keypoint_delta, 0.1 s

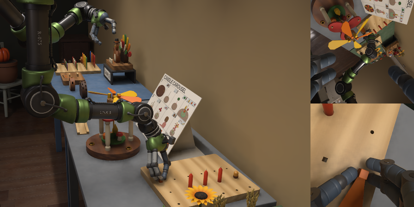R 42 636 1100, 17 85 -49, -63 -29 -72, 11, tips 0 -15 146, 12 13 147, -12 13 147. L -222 235 1662, 35 62 -71, 83 -55 -7, 70, tips 0 44 145, 12 -43 146, -12 -43 146. Base. Camera 685, 1 32 95, 100 -3 0

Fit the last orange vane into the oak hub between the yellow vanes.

R500500500496498496504502504t500505499i500497499m500497499 L500500500504497500496502501t500501500i500500500m500500500 B500500500
